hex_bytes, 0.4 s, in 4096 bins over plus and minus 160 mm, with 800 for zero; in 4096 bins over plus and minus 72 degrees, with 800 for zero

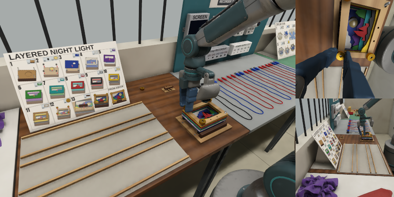R 185 419 522, 5 99 -14, 34 -15 -93, 22. Base. Camera 503, 3 59 81, 100 -5 0

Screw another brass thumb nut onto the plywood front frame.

7917CD7FA7FD732DA8FF6800800800
